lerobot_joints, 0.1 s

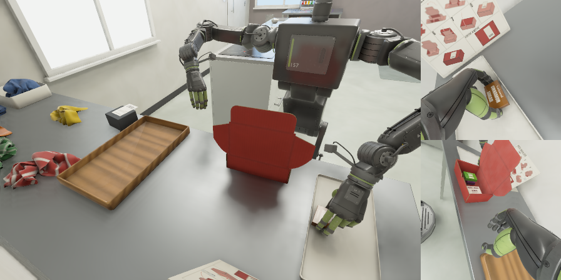R joints 33 95 -37 116 111 -53 -34, 377 -356 1023, -1 -1 -100, 65 76 -2, 40, tips 15 19 124, 21 74 126, 4 74 126, -13 74 122, -27 76 110. L joints 89 44 -119 84 61 -28 64, 592 222 881, -1 -18 -98, -100 6 0, 66, tips 15 -6 125, 24 -87 126, 6 -87 125, -10 -40 64, -21 -39 58. Torso joints 471. Base. Camera 1053 153 1450, -65 -46 -60, -54 84 -6
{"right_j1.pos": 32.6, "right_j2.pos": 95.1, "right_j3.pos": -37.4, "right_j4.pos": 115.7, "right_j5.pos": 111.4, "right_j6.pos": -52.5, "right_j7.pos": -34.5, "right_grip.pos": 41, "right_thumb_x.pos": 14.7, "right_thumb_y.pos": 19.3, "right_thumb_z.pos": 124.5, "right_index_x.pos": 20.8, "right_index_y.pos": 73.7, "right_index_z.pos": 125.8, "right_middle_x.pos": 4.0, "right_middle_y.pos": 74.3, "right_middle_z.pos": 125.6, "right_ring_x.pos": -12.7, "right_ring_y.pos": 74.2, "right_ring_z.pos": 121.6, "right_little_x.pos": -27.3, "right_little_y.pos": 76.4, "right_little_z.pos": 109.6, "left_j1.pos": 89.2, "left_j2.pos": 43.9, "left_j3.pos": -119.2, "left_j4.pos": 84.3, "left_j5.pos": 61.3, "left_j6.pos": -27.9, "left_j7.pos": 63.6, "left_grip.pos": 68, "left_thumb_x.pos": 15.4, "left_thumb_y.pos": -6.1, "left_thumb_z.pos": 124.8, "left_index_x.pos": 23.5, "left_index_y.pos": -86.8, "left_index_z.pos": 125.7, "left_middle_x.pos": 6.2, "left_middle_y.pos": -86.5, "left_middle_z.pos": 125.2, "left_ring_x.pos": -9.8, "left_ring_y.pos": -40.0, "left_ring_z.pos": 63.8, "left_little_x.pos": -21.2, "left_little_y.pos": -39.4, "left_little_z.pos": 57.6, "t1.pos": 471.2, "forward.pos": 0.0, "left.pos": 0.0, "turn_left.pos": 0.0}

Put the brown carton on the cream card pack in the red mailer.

{"right_j1.pos": 32.6, "right_j2.pos": 95.2, "right_j3.pos": -37.5, "right_j4.pos": 115.8, "right_j5.pos": 111.5, "right_j6.pos": -52.5, "right_j7.pos": -34.5, "right_grip.pos": 41, "right_thumb_x.pos": 14.8, "right_thumb_y.pos": 19.1, "right_thumb_z.pos": 124.5, "right_index_x.pos": 20.7, "right_index_y.pos": 73.2, "right_index_z.pos": 125.7, "right_middle_x.pos": 4.0, "right_middle_y.pos": 74.3, "right_middle_z.pos": 125.5, "right_ring_x.pos": -12.7, "right_ring_y.pos": 73.9, "right_ring_z.pos": 121.6, "right_little_x.pos": -27.3, "right_little_y.pos": 76.1, "right_little_z.pos": 109.6, "left_j1.pos": 90.9, "left_j2.pos": 44.7, "left_j3.pos": -119.0, "left_j4.pos": 85.7, "left_j5.pos": 62.9, "left_j6.pos": -29.2, "left_j7.pos": 62.4, "left_grip.pos": 53, "left_thumb_x.pos": 15.9, "left_thumb_y.pos": -16.9, "left_thumb_z.pos": 124.6, "left_index_x.pos": 23.5, "left_index_y.pos": -78.8, "left_index_z.pos": 124.7, "left_middle_x.pos": 6.2, "left_middle_y.pos": -78.5, "left_middle_z.pos": 124.2, "left_ring_x.pos": -9.8, "left_ring_y.pos": -40.0, "left_ring_z.pos": 60.8, "left_little_x.pos": -20.3, "left_little_y.pos": -40.4, "left_little_z.pos": 55.6, "t1.pos": 471.2, "forward.pos": 0.1, "left.pos": 0.1, "turn_left.pos": 0.0}
